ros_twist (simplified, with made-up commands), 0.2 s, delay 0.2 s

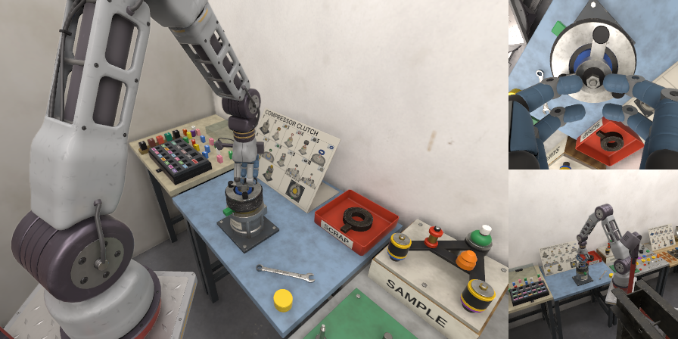R 653 -221 208, 0 0 -100, 99 -10 0, 20, tips 18 -18 131, 18 18 131, -18 18 131, -18 -17 130. Base. Camera -16 -313 709, 82 9 -56, 7 -100 -6

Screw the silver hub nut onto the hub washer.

twist: {linear: {x: 0.030, y: 0.024, z: 0.001}, angular: {x: 0.00, y: 0.00, z: 2.16}}
gripper: {position: 0.020}
thumb: {thumb_x: 0.000, thumb_y: 0.000, thumb_z: 0.000}
index: {index_x: 0.000, index_y: 0.000, index_z: 0.000}
middle: {middle_x: 0.000, middle_y: 0.000, middle_z: 0.000}
ring: {ring_x: 0.000, ring_y: 0.000, ring_z: 0.000}
cmd_vel: {linear: {x: 0.000, y: 0.000}, angular: {z: 0.00}}
